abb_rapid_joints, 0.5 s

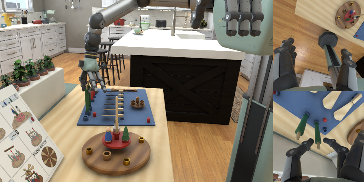R joints 96 45 -123 78 -49 12 4, 634 -328 144, 16 17 -97, -54 84 6, 26, tips 0 -22 145, 23 103 129, 0 21 146, -23 100 131. L joints 161 47 -139 121 -78 42 -122, 418 300 479, 0 0 -100, 0 -100 0, 126, tips 0 76 145, 23 -74 147, 0 -74 147, -23 -74 147. Torso joints 825. Base. Camera 683 680 493, -26 -90 -34, -96 27 3
T_ROB_R: MoveAbsJ [95.6,45.1,-122.6,77.9,-48.9,12.2,4.4], vmax, fine, tool0;
T_ROB_R: g_MoveTo 25.5;
T_ROB_R: Set_thumb [0.0,-22.3,144.6];
T_ROB_R: Set_index [23.0,102.9,128.9];
T_ROB_R: Set_middle [0.0,20.9,146.3];
T_ROB_R: Set_ring [-23.0,100.5,131.1];
T_ROB_L: MoveAbsJ [161.4,46.8,-138.6,121.1,-78.4,41.9,-121.5], vmax, fine, tool0;
T_ROB_L: g_MoveTo 126.1;
T_ROB_L: Set_thumb [0.0,75.7,144.9];
T_ROB_L: Set_index [23.0,-74.0,146.6];
T_ROB_L: Set_middle [0.0,-74.0,146.6];
T_ROB_L: Set_ring [-23.0,-74.0,146.5];
Set_torso [824.6];
Set_base [0.0,0.0,0.0];

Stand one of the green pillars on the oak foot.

T_ROB_R: MoveAbsJ [95.3,45.1,-122.7,77.6,-48.6,12.2,4.2], vmax, fine, tool0;
T_ROB_R: g_MoveTo 12.5;
T_ROB_R: Set_thumb [0.0,-15.5,144.5];
T_ROB_R: Set_index [23.0,102.9,129.1];
T_ROB_R: Set_middle [0.0,13.8,146.3];
T_ROB_R: Set_ring [-23.0,102.5,129.1];
